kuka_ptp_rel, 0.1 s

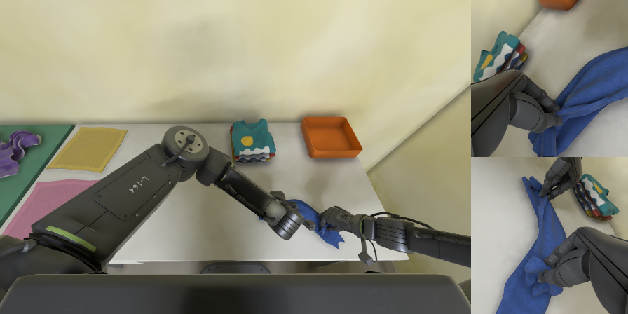R joints 74 91 -132 125 13 -11 41, 281 -305 803, 0 0 -100, 73 68 0, 0, tips 12 32 106, 17 44 106, 4 43 106, -11 39 102, -23 40 92. L joints 73 -14 -124 95 35 -81 124, 344 -146 807, -1 0 -100, -100 10 1, 0, tips 13 -30 105, 19 -43 106, 3 -42 107, -11 -39 103, -23 -40 92. Torso joints 764. Base. Head 0 54. Camera 125 -3 1424, 58 0 -81, 0 -100 0

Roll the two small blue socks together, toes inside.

R: PTP_REL {A1 -0.07, A2 0.31, A3 0.04, A4 0.02, A5 0.47, A6 0.19, A7 -0.67}
L: PTP_REL {A1 0.20, A2 -0.15, A3 -0.20, A4 -0.04, A5 0.19, A6 0.16, A7 0.21}
L: SET_thumb({thumb_x 0.0, thumb_y 0.6, thumb_z 1.8})
